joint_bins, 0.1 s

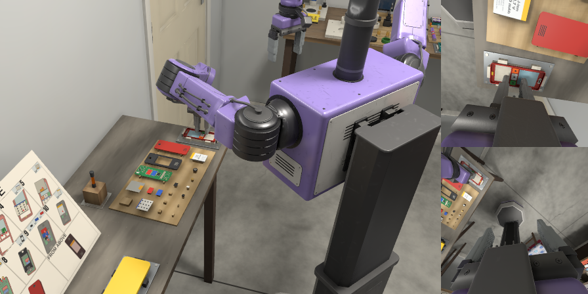R joints 144 42 60 116 97 101 -150, 400 -139 357, 0 0 -100, 0 -100 0, 94. L joints 93 9 57 65 88 73 -20, 573 52 44, 0 0 -100, 77 63 0, 25. Torso joints 837. Base. Camera -523 771 962, 64 -47 -61, -57 -82 3

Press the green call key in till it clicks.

128 128 128 128 128 128 128 255 128 128 128 128 128 128 128 1 128 128 128 128
